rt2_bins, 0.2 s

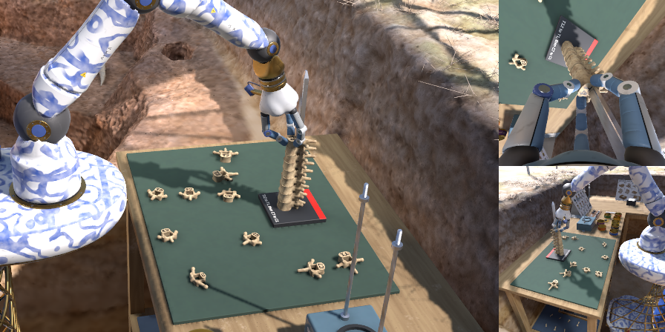R 613 46 213, 32 0 -95, 95 1 32, 23, tips 0 -11 145, 21 11 146, -21 11 146. Base. Camera 47 -1475 1110, 25 82 -52, 96 -26 6

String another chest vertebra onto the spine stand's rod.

0 128 128 128 128 128 128 202 128 118 131 143 136 133 113 135 133 128 128 128
